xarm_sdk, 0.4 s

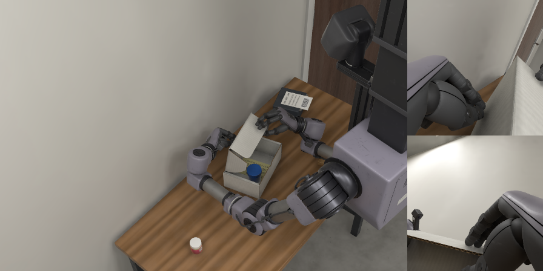R 521 -26 205, 46 87 -16, 19 8 98, 30, tips 10 10 124, 21 51 124, 5 59 128, -12 43 56, -28 40 51. L 578 55 150, -26 -77 -59, -89 43 -16, 0, tips 14 -44 124, 21 -52 126, 5 -50 125, -12 -41 60, -27 -39 55. Base. Camera -438 903 1702, 54 -38 -75, -64 -76 -8
right.set_servo_cartesian([520.8, -26.1, 205.4, 99.5, -7.3, 151.1])
right.set_gripper_position(265)
right.move_thumb(9.8, 9.9, 124.3)
right.move_index(20.8, 51.1, 124.5)
right.move_middle(5.0, 58.6, 127.5)
right.move_ring(-11.8, 43.1, 55.6)
right.move_little(-27.8, 40.3, 50.7)
left.set_servo_cartesian([577.7, 54.7, 150.4, -164.4, -52.5, -128.0])
left.set_gripper_position(0)
left.move_thumb(14.2, -43.5, 123.5)
left.move_index(20.8, -52.0, 125.9)
left.move_middle(5.0, -49.8, 125.0)
left.move_ring(-11.5, -41.1, 59.8)
left.move_little(-27.4, -38.6, 54.5)
base.move(0.0, 0.0, 0.0)

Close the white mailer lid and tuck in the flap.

right.set_servo_cartesian([496.2, -38.3, 184.2, 111.0, -15.2, 146.1])
right.set_gripper_position(244)
right.move_thumb(9.7, 10.2, 124.2)
right.move_index(21.3, 50.7, 124.2)
right.move_middle(5.0, 55.9, 126.2)
right.move_ring(-11.6, 43.2, 55.6)
right.move_little(-27.3, 39.5, 51.3)
left.set_servo_cartesian([560.3, 47.5, 158.7, -164.6, -51.9, -127.9])
left.move_thumb(15.2, -44.9, 122.6)
left.move_index(20.8, -49.5, 124.9)
left.move_middle(5.0, -48.1, 123.5)
left.move_ring(-11.6, -41.7, 58.9)
left.move_little(-27.3, -39.1, 53.5)
base.move(0.0, -0.1, 0.0)
